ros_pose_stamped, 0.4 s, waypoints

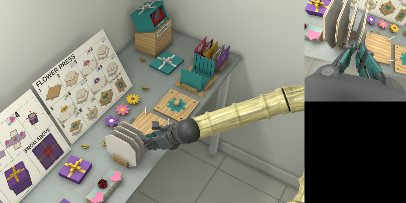R 527 -696 906, 63 -27 -73, -40 -92 0, 14. Base. Camera 348 272 2143, 12 -68 -72, -98 -17 0
pose: {position: {x: 0.5267, y: -0.6956, z: 0.9062}, orientation: {x: 0.910, y: -0.192, z: 0.359, w: 0.075}}
gripper: {position: 0.0143}
base: {forward: 0.0000, left: 0.0000, turn_left: 0.000}

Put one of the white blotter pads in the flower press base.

pose: {position: {x: 0.5290, y: -0.6970, z: 0.9028}, orientation: {x: 0.910, y: -0.192, z: 0.360, w: 0.076}}
